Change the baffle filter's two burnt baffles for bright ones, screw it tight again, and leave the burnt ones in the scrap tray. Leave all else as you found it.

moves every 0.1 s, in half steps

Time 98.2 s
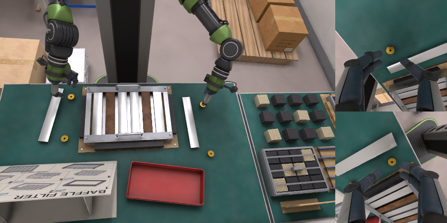C562 R430700371500600500541500591039t500471645i512528647m488527647e415609462 L567700372501600500457501410036t500528646i512475647m488474646e521616449

R526436505500494500500t500505500i500494500m500495500 L483456511500540500500t500495500i500506500
R558462509500486500500 L471476518502568500500t500495500i500504500m500505500
R589480515500476500500t500505500i500494500m500495500 L461488524502590500500t500498499i500502499m500502500
R617494521502470500500t500502500i500499500m500499500 L454494527502606502500t500494498i500505498m500505499
R633498524502466500500t500504499i500497499m500497499 L452496529500612502500t500498500i500502500m500501500
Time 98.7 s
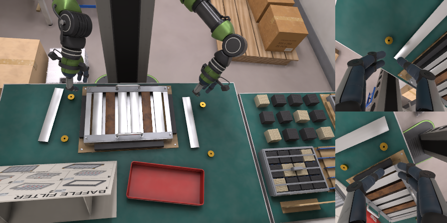C562 R444693373500600500528500596028t500477645i512522647m488522647e403609458 L561695377502600501417502444023t500521644i512481646m488480646e521616450

R641500524502464500500t500502500i500498500m500498500 L452498529502616502500t500495499i500504499m500503499
R645500526500462498500t500503499i500496499m500497499 L452498529502616502500t500493498i500506499m500505499
R647500526500462498500t500507498i500494498m500495499 L452498531502616502500t500501501i500498501m500500501
R645500526502464498500t500501500i500498500m500499500 L450498531502616502500
R633500526502466500500t500504499i500497499m500497499 L450498533498614498500m500497501
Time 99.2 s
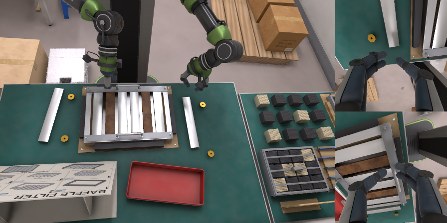C562 R473693378500600500503500600019t500482644i512517646m488518646e400614437 L551695382502600499402502522021t500519645i512481647m488481647e525617451

R615504523502470500500t500497501i500503501m500502501 L450498533494612496500
R581514517500478498500t500497501 L450498535490610493500
R547528511 L450498535486612491500
R522540507500494498500 L448496535486614491500
R508544504 L450496533488616491500
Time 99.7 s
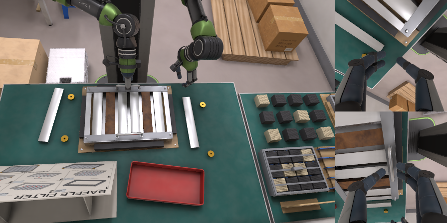C562 R487698381500600500491500600023t500479645i512519646m488520646e408617429 L541695389504599489448511584023t500520646i512480647m488480647e529615460

R502538502 L454496527492618492500
R500528500t500504500i500496500m500495500 L465498518494620492500
L482500499500622492500
Rt500504500i500496500 L499500482505622490500
Rt500504500i500496500m500495500 L512502467513620491500
